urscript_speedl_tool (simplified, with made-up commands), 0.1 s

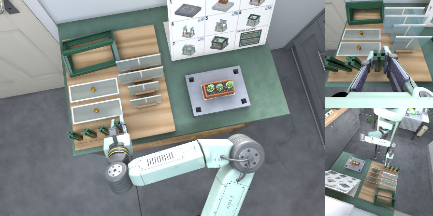R -153 903 145, -15 65 74, 98 0 19, 19. Base. Camera 1035, 1 98 22, 100 -1 0

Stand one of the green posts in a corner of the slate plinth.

speedl(in_tool([0.080, 0.144, -0.004, 0.03, 0.09, 0.06]), a=5)
rq_move(234)
set_base([0.000, 0.000, 0.00])
